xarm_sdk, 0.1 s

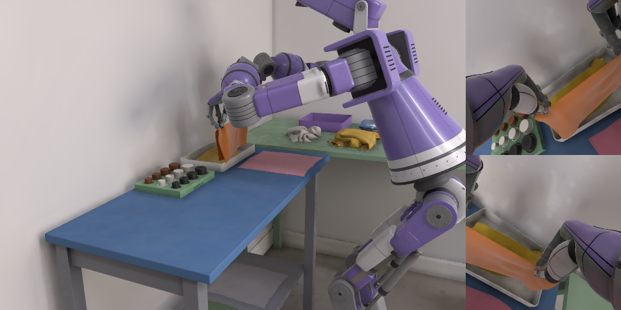R 588 -82 165, 0 0 -100, 99 10 0, 0, tips 15 31 124, 18 44 123, 6 45 63, -11 43 56. L 561 81 164, 0 0 -100, -100 -3 0, 0, tips 12 -47 124, 22 -55 127, 5 -61 123, -13 -51 122. Base. Camera -249 1374 484, 49 -83 -27, -86 -50 -2
right.set_servo_cartesian([587.7, -82.0, 164.7, 179.8, 0.2, 95.9])
right.set_gripper_position(0)
right.move_thumb(15.0, 31.0, 124.4)
right.move_index(17.8, 44.2, 123.2)
right.move_middle(6.1, 44.6, 63.0)
right.move_ring(-10.7, 42.8, 55.8)
left.set_servo_cartesian([560.8, 81.5, 163.6, 179.9, 0.1, -88.2])
left.set_gripper_position(0)
left.move_thumb(11.9, -46.9, 124.2)
left.move_index(21.7, -54.6, 126.8)
left.move_middle(4.6, -60.9, 123.5)
left.move_ring(-12.6, -51.3, 121.5)
base.move(0.0, 0.0, 0.0)

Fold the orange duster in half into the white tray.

right.set_servo_cartesian([595.7, -82.0, 162.7, 179.7, 0.2, 95.9])
right.move_thumb(16.0, 45.5, 120.2)
right.move_index(20.0, 33.1, 117.8)
right.move_middle(6.1, 44.4, 63.7)
right.move_ring(-10.8, 42.8, 55.7)
left.set_servo_cartesian([568.9, 81.5, 161.6, 180.0, 0.1, -88.2])
left.move_thumb(16.5, -62.6, 118.4)
left.move_index(20.0, -40.5, 121.9)
left.move_middle(4.6, -60.8, 123.4)
left.move_ring(-12.5, -51.6, 121.5)
